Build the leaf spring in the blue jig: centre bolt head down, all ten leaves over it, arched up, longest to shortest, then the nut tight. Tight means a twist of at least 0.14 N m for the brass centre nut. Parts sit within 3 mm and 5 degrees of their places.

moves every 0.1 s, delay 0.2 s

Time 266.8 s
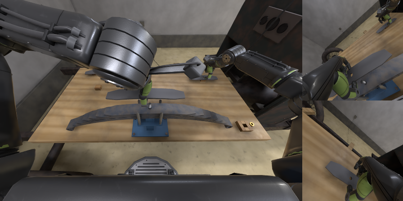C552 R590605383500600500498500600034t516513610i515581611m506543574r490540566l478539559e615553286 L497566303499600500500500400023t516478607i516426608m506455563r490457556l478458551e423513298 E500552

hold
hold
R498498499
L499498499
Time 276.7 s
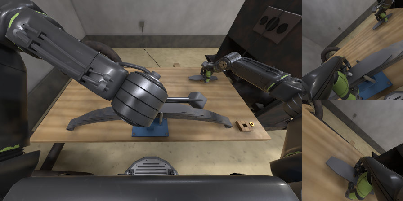C552 R591613383500600500500500600023t516521606i517574607m506544572r490540563l479539558e615557287 L501577297498600501500501400037t514490611i515419611m506456574r490459562l478460556e432510299 E500552

Rm500500497r500500497l500500498 L487464506m500501499r500500502
R499496499m500500497r500500497l500500498 L475471515m500501495r500500502
R499494500 L465481524500499499500r500501501
R499492500m500500497r500501497l500501498 L459489527
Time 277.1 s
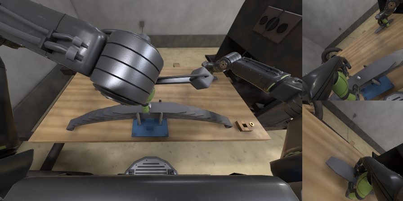C552 R591613383500600500500500600023t517521606i516574607m506544568r490540560l479539555e615557287 L497564299500600501500501400033t515486609i515420610m506456578r490459565l479461559e420508294 E500552

R499489499 L457492528500500500500
R499488499 L457493528e458519480
R499487499m500501498r499501499l500501499 L458492528
R499489499 L458492528
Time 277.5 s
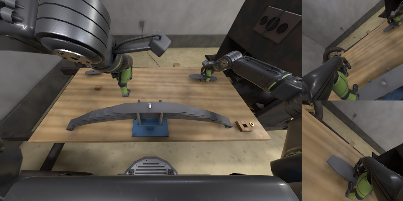C552 R591610383500600500500500600023t517521607i516574607m506544564r490541557l479540552e615555286 L477558313500600500501500400033t515486609i515420610m506457575r490460566l479461559e400517286 E500552

R500491499 L458493528
R499494499r500502499l500501499 L458493528500500500500
L457493528
L458492528
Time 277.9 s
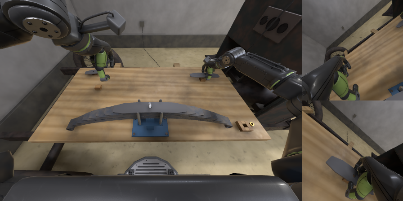C552 R591607383500600500500500600023t517521607i516574607m506545563r490542556l478541552e616554286 L461556325501600500501500400033t515486609i515420610m506457574r490460566l479461559e387525278 E500552

L458492528e488507486
L458492528
L458492527
L458493528
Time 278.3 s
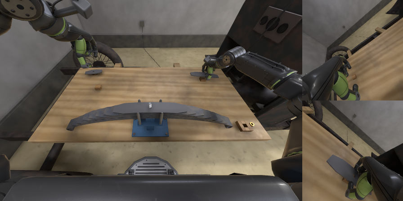C552 R591607383500600500500500600023t517521607i516574607m506545563r490543556l478542551e616554286 L441552340501600500501500400033t515486609i515420610m506457574r490460566l479461559e381530272 E500552

L458493528
L459493528
L459492527
L461492526
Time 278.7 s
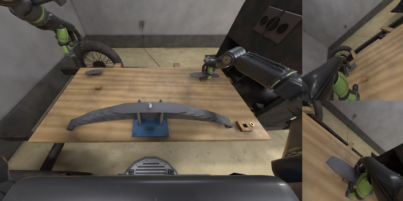C552 R591607383500600500500500600023t517521607i516574607m506545563r490543556l478542551e616554286 L424550351501600500501500400033t515486609i515420610m506457574r490460566l479461559e380532271 E500552

L465493524e506496508
L474495518e506495507
L483496511
L493497504
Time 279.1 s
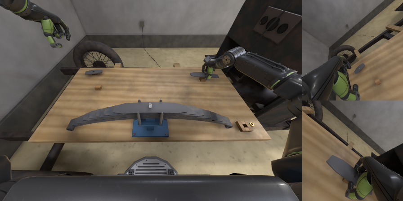C552 R591607383500600500500500600023t517521607i516574607m506545563r490543556l478542551e616555286 L408547363501600500501500400033t515486609i515420610m506457574r490460566l479461559e383531274 E500552

hold
hold
hold
hold
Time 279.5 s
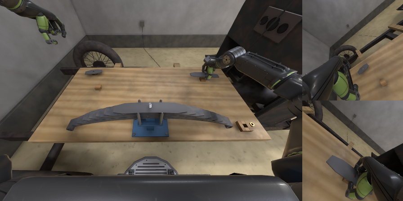C552 R591607383500600500500500600023t517521607i516574607m506545563r490543556l478542551e616554286 L405546365500600500501500400033t515486609i515420610m506457574r490460566l479461559e383531275 E500552

hold
R500498500
hold
R500498499
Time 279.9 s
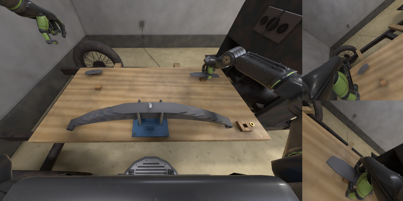C552 R591607383500600500500500600023t517521607i516574607m506545563r490543556l478542551e616554286 L405546365500600500501500400033t515486609i515420610m506457574r490460566l479461559e383531275 E500552

hold
hold
R496493496 L500506503500499500500
R491487493 L499514509
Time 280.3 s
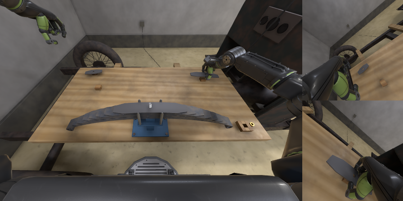C552 R591607383500600500500500600023t517521607i516574607m506545563r490543556l478542551e616554286 L405546365500600500501500400033t515486609i515420610m506457574r490460566l479461559e383531275 E500552

R484483489500500499500 L497524517500497500500
R476482484e503490497 L495531523500496500500
R468481479500500499500e502489498 L495537526500496500500
R462479475500500499500e501491499 L495539526501495500500
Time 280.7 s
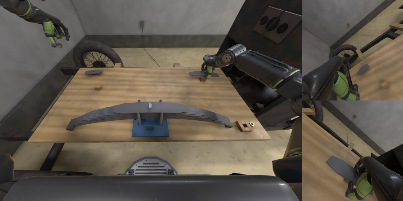C552 R586602379500600500500500600023t517521607i516574607m506545563r490543556l478542551e617552285 L404555371500600500505500400033t515486609i515420610m506457574r490460566l479461559e385534279 E500552

R459479473e498490502 L495539527501495501500
R459478473500500499500 L495538527501496501500
R459478473 L496539525501496500500
R458477474499500499500 L496540523501496500500
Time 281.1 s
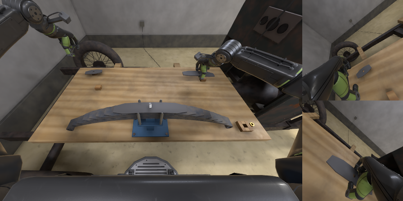C552 R567593367502600501500499600023t517521607i516574607m506545563r490543556l478542551e617547285 L402574385500600500512500401033t515486609i515420610m506457574r490460566l479461559e390540287 E500552

R458478474 L497540519501497500500
R458478473499499499500 L498539514501497501500e513515512
R459478473 L498538509e510516510
R459478473499500499500 L499536506501499500500e509517509
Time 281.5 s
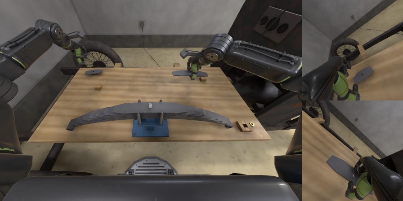C552 R549584356504600501500499600023t517521607i516574607m506545563r490543556l478542551e612543290 L400593394500600500517500401033t515486609i515420610m506457574r490460566l479461559e397547293 E500552

R459478473499500498500e474481518 L499530503
R459479473e471479517 L500520500
R459479473500500499500 L501509499
R460479472500500499500
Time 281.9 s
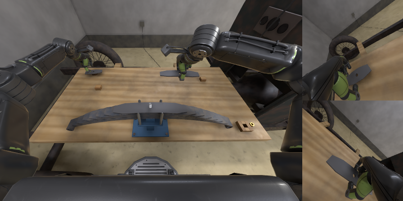C552 R533576346506600500500500600023t517521607i516574607m506545563r490543556l478542551e601535297 L400606396501600500518500402033t515486609i515420610m506457574r490460566l479461559e399553295 E500552

R463480471 L501498499
R468482468500500499500
R473486465
R479489464e477479501
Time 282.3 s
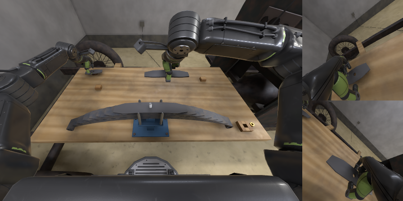C552 R516568334507600500500500600023t517521607i516574607m506545563r490543556l478542551e587527303 L400607396501600500518500402033t515486609i515420610m506457574r490460566l479461559e399554295 E500552

R486492463499500499500e482472495
R490494462e485470491
R494496464t500518493e489474490
R497498467e491482493
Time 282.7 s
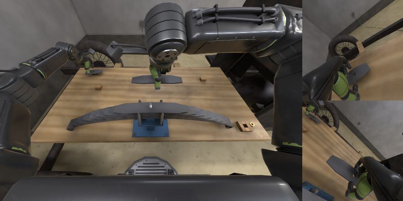C552 R507564318509600500500500600023t517521607i516574607m506545563r490543556l478542551e578516301 L400608396501600500518500402033t515486609i515420610m506457574r490460566l479461559e399554295 E500552

R500499474e493489496
R501499482e496490495
R501499490e498492496
R501498496
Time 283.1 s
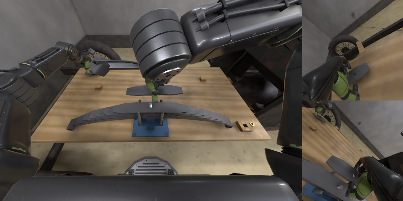C552 R505564305508600501499500600023t516521606i516574608m506545563r490543556l478542551e575509299 L400607396501600500518500402033t515486609i515420610m506457574r490460566l479461559e400554295 E500552

hold
hold
hold
hold
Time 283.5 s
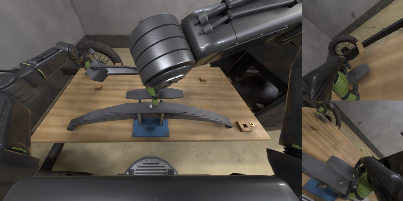C552 R505564304509600500499500600023t516521606i516574608m506545563r490543556l478542551e575508298 L400608396501600500518500402033t515486609i515420610m506457574r490460566l479461559e400554295 E500552

R502498499 L501497498
hold
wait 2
R499499495
R496500491
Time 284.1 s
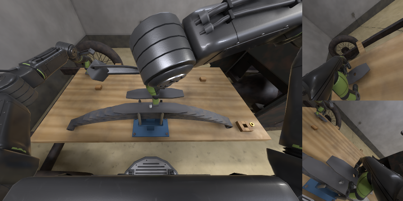C552 R506564304508600500499500600023t516521606i516574608m506545563r490543556l478542551e575508298 L400607396501600500518500402033t515486609i515420610m506457574r490460566l479461559e399553295 E500552

R494501488501500501500
R494502487502501501500
R495503489e489494498
R497505492e492492496
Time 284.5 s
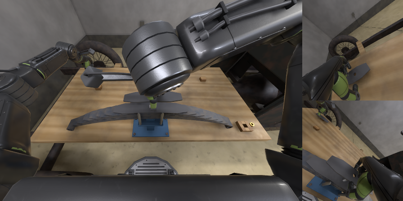C552 R503565300508600501500499600023t516521606i516574608m506545563r490543556l478542551e571507298 L400607396501600500518500402033t515486609i515420610m506457574r490460566l479461559e399553295 E500552

R499505495e496493496
R500503497e498494496
R501502499e499497498
R501502499e499500500
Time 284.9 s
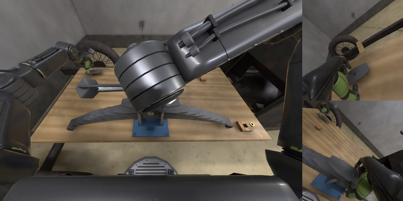C552 R502568298508600502500498600023t516521606i516574608m506545563r490543556l478542551e568504296 L400607396501600500518500402033t515486609i515420610m506457574r490460566l479461559e399553295 E500552

R501502499
R501502499
R501502499
R501502499
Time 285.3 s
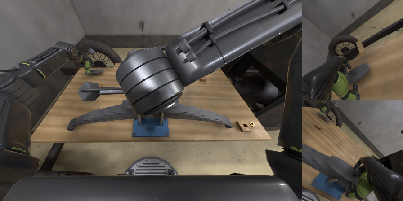C552 R502569298508600502500498600023t516521606i516574608m506545563r490543556l478542551e568504297 L400607396501600500518500402033t515486609i515420610m506457574r490460566l479461559e399553295 E500552

R501501499
R501500499
hold
hold
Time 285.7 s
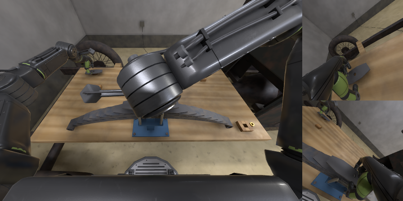C552 R502571298508600502500498600023t516521606i516574608m506545563r490543556l478542551e568505297 L400607396501600500518500402033t515486609i515420610m506457574r490460566l479461559e399553295 E500552

hold
R501501498501500501500
R501505498501500502500
R501507499
R501507499
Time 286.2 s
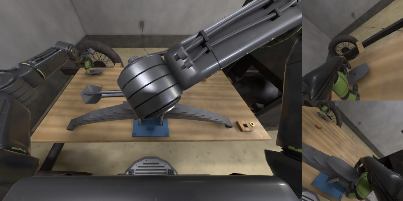C552 R502572298507600503500497600023t516522606i516574608m506545563r490543556l478542551e567505298 L400607396501600500518500402033t515486609i515420610m506457574r490460566l479461559e399553295 E500552

R501504499
R501501498
hold
hold
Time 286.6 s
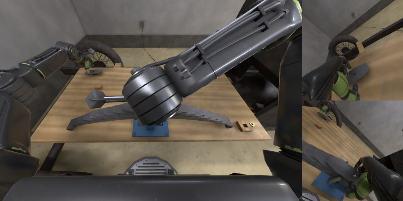C552 R502574298506600503500497600023t516522606i516574607m506545563r490543556l478542551e567506298 L400607396501600500518500402033t515486609i515420610m506457574r490460566l479461559e399553295 E500552

L501502502
L501505504
L502507504
L501508503
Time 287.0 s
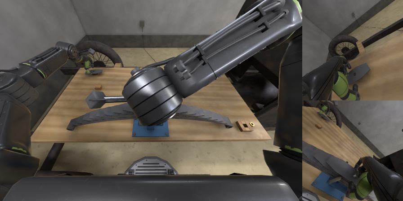C552 R502574298506600503501497600023t516522606i516574607m506545563r490543556l478542551e567506298 L400608397501600500518500402033t515486609i515420610m506457574r490460566l479461559e401554297 E500552

L501508501
L501507500
L500505499
L500503499
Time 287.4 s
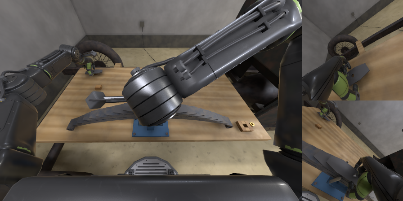C552 R502574298506600503501497600023t516522606i516574607m506545563r490543556l478542551e567506298 L401613398501600500518500402033t515486609i515420610m506457574r490460566l479461559e403557298 E500552

L501500499
hold
Rt502518494
hold
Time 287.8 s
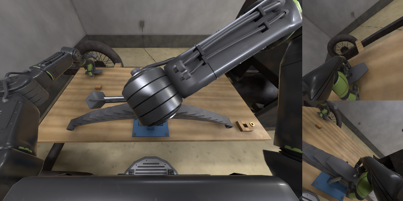C552 R502574298506600503501497600023t516522606i516574607m506545563r490543556l478542551e567506298 L400614398501600500518500402033t515486609i515420610m506457574r490460566l479461559e404557298 E500552

R501501499t501514496i502485495 Lt501496497i501505497
R501502499t500505499i501494499
Rt500499500i500501500 Lt501496498i501504498
R501502498t499498500i499503501 Lt501494499i501505500
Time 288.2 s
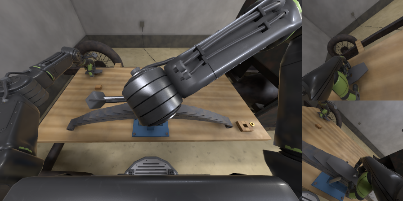C552 R502574298506600503501497600024t516520607i517574607m506545563r490543556l478542551e567506298 L400614398501600500518500402028t516483607i516424608m506457574r490460566l479461559e404557298 E500552

Rt498496500i499505503 Li500501500
Rt498493503i498507506m500499505r500498504l501498503 Lt500498499i500503499
R501500499t499494503m500497506r500499503l500499503 Lt500491497i501510496m500500497r500499498l500499498
Rt501497502i500501501m500499509r500498507l500499504 Lt501484495i503518493r500500497l501500497
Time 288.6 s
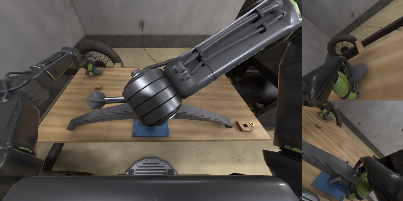C552 R502575298506600503500497600029t515517607i516578609m506545563r490543556l478542551e567506299 L400614398501600500518500402025t517481607i516425608m506457574r490460566l479461559e404557298 E500552

R500498499t501500500r500500504l500499502 Lt501481494i503519492m500500497r500500497l501500497
R500491499499499501500m500501508r500500503l501498504 Lt501482495i503520492m500500497r500500497l501499498
R501481500499499502500m500501508r500500502 Lm500500497r500500497l500500498
R507470501499500503500m500501505r500500502l501499504 Lt502482495m500500497r500500497l500500498
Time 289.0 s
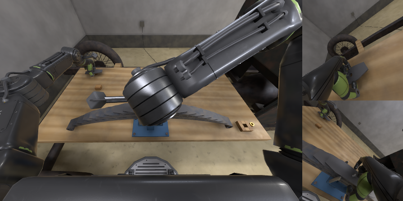C552 R502573298505600502500498600034t515513609i515581611m506543572r490541562l478540556e568506298 L400614398501600500518500402022t516479606i516426607m506457571r490460562l479461556e404557298 E500552

R515463503499499504500m500501500r500500502l500500502 Lm500500497r500500497l500500498
R530469508499499503500m500500498r500500502 L501496498
R543481512r500499501 L501495498m500500497r500499497l500499498
R549488514500500501500r500499501 L501492498
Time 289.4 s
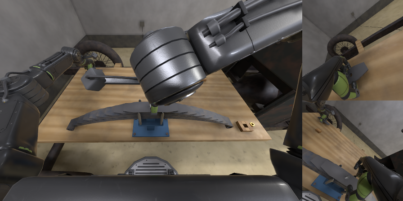C552 R509560300501600500499500600034t515513609i515581611m506544575r490541565l478539559e583505293 L401614398501600500518500402022t516479606i516426607m506457567r490460559l479460554e404557298 E500552

R550490514e555520477 L501489498m500500497l500499498
R549491514e550521473 L500488498m500499498r499499499
R549491514 L500488499
R550492515 L501489499
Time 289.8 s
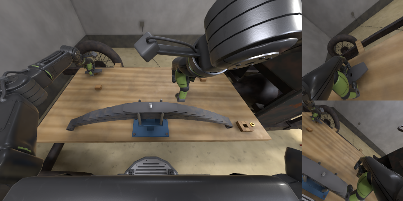C552 R527556305499600500499500600034t515513609i515581611m506543574r490540566l478539559e607514283 L400612398500600500518500402022t517479606i516426607m506457564r490459557l478459552e403556297 E500552

R550491515 L501490500m500499499r500498499l500499500
R550491515 L501494499
R550491515
R550491515 L500498499
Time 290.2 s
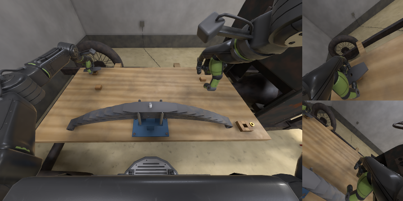C552 R552552313499600500499500600034t515513609i515581611m506543574r490540566l478539559e623526269 L400608398501600500518500402023t517479607i516426607m506455563r490457556l478458551e402554298 E500552

R549491515
R549491515e512514476
R549491514501500499500e510512478
R548491514e507510483
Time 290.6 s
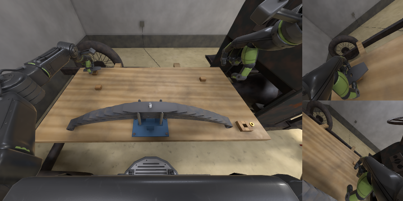C552 R571549319499600499499501600034t515513609i515581611m506543574r490540566l478539559e631535258 L400608398500600500518500402023t517479607i516426607m506455562r490457556l478458551e402555298 E500552

R544492513
R534494510
R523496506
R511497502
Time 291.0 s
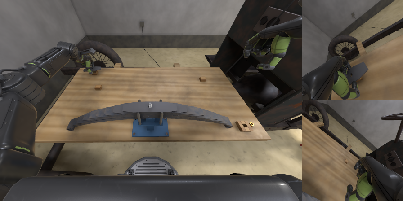C552 R591546326500600500499500600034t515513609i515581611m506543574r490540566l478539559e633539252 L400608398500600500518500402023t517479607i516426607m506455562r490457556l478458551e402555298 E500552

hold
hold
hold
hold
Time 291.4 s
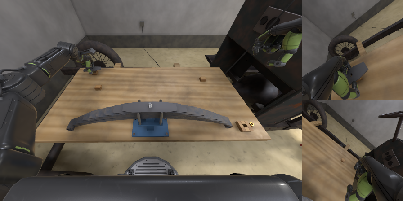C552 R596546327500600500499500600034t515513609i515581611m506543574r490540566l478539559e633539251 L400608398500600500518500402023t517479607i516426607m506455562r490457556l478458551e402555298 E500552

hold
R499498499
R498498499 L499499499
hold
hold
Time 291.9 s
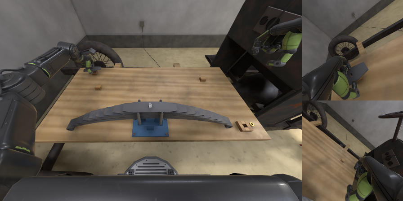C552 R595546327500600500499500600034t515513609i515581611m506543574r490540566l478539559e633539252 L400608398500600500518500402023t517479607i516426607m506455562r490457556l478458551e402555298 E500552

hold
R504506495500498500500t502512497i502488497 L504493496
R510515490500497500500 L508488493
R517525483500495500500t501508498i501494498 L515485488
R522533478500493500500t500504498i500497497m500500499r500500499 L522485482500501500500
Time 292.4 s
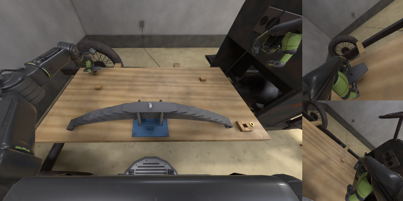C552 R597549325500600500496500600021t517522607i517571609m506543574r490540566l478539559e634541248 L402606397501600501518500402023t517479607i516426607m506455562r490457556l478458551e400553296 E500552

R525538476501492501500t500498500i500499500m500500499r500500501 L530483477500502500500e483487486
R526539476500491501500t500499500i500498500m500500501r500500501 L535483474500502500500e485487487
R526539477500491500500t500499500i500498500m500500501r500500501e497523459 L538483472500502500500e489489490
R525540477500492500500t501509497i502491496m500500498r500500497l501501498 L539483472499502500500e492489491
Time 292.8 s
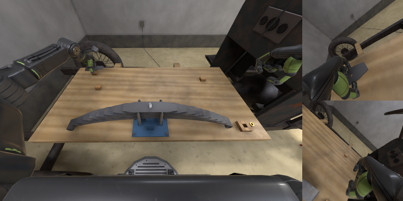C552 R606563317500600500486500599017t517524606i517569607m506543574r490540566l478539559e636552230 L412600390500600501516501401023t517479607i516426607m506455562r490457556l478458551e393549290 E500552

R524540477500492500500t500502499i500497499m500500499r500500499l501500500 L539483472499502500500
R523540478500492500500t500500501i499502501m500500501 L539482471500503500500
R519541481500493500500r500500501 L539482471
R515542485500495500500m500500501l500500501 L539482472499502499500
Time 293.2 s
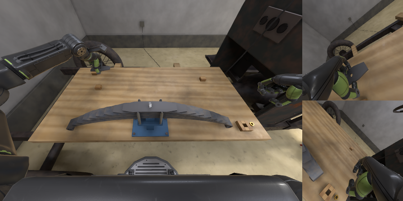C552 R617581307500600500473500596011t517528605i518564606m506543573r490540565l479539559e633560214 L429593377499600501513501401023t517479607i516426607m506455562r490457556l478458551e390544287 E500552

R511541490501497499500e493508484 L539483472499502499500
R507540493501498499500i500501500e494509489 L539482472500503500500
R503532496500499500500 L539482472
R501523497 L539482472499502500500
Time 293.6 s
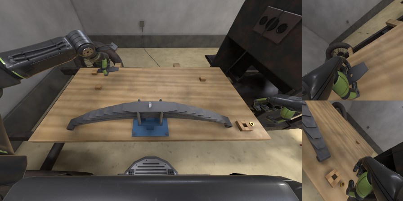C552 R623600302500600500466500594015t517526606i517568607m506543575r490540566l479539560e630564206 L446586365500600502510502401023t517479607i516426607m506455562r490457556l478458551e391541288 E500552

R500511499 L539483472499503500500e515485510
L539483472e517484511
R499499499 L538483472500502500500e519485512
L538482472500503500500e521485512
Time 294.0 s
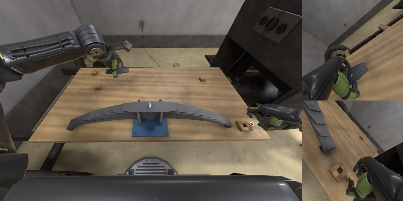C552 R624609301500600500466500594016t517526607i517569608m506543575r490540566l479539560e629564205 L466578351499600502506502400023t517479607i516426607m506455562r490457556l478458551e397535293 E500552

L537483471e524484512
L536484470499502500500e525483511
L533485469
L529487467500502499500
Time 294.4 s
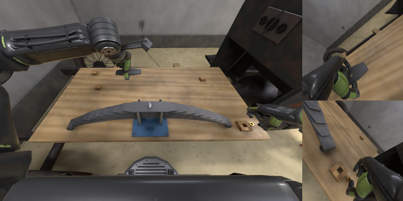C552 R624609301500600500466500594016t517526607i517569608m506543575r490540566l479539560e629564205 L481572340499600502503502400023t517479607i516426607m506455562r490457556l478458551e407528298 E500552

L523489465
L518491464500501500500
L513494464
L510496465499501500500e515487500
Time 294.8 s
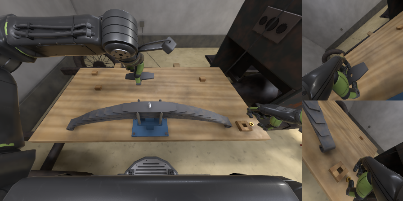C552 R624609301500600500466500594016t517526607i517569607m506543575r490540566l479539560e629564205 L493567325500600502501502400023t517479607i516426607m506455562r490457556l478458551e416522300 E500552

L506498467e512487499
L502499469e510483495
L500499475e507480492
L500499483e506485494
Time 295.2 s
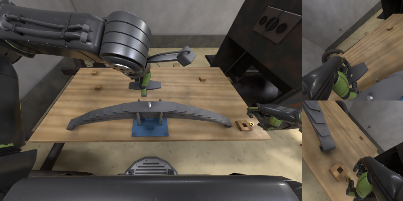C552 R624609301500600500466500594016t517526607i517569608m506543575r490540566l479539560e629564205 L497566308500600502500502400023t517479607i516426607m506455562r490457556l478458551e421516300 E500552

L499499491
hold
R499499501
hold
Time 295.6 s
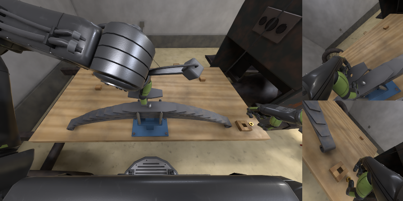C552 R624609301500600500466500594016t517526607i517569607m506543575r490540566l479539560e629564205 L497566303500600502500502400023t517479607i516426607m506455562r490457556l478458551e422512298 E500552

hold
hold
L499499501
R499499501
hold
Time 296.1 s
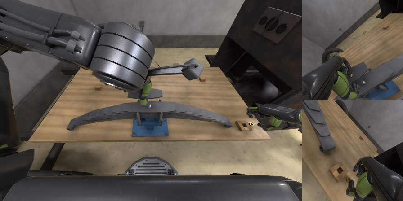C552 R624609301500600500466500594016t517526607i517569607m506543575r490540566l479539560e629564205 L497566303499600501500501400023t517479607i516426607m506455562r490457556l478458551e422512298 E500552

hold
hold
L501500497
L503501493
L505501489
